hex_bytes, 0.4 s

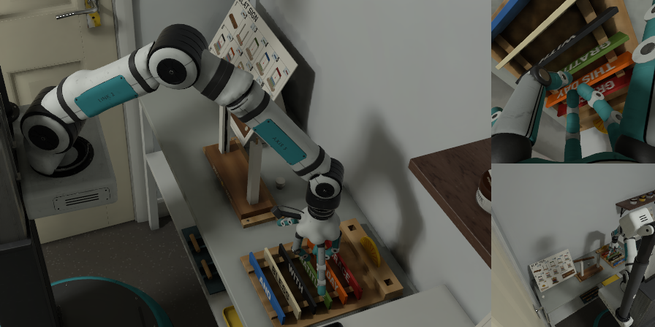R 212 1269 1034, 0 100 -1, 92 1 38, 13, tips 0 -15 146, 111 -36 131, 8 11 145, -8 11 145, -110 -36 132. Base. Camera 1360, 3 69 73, 100 -4 0

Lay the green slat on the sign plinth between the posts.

7B880A9137FC825811E6E8008008008008008008008008008008008008067FB807800800800
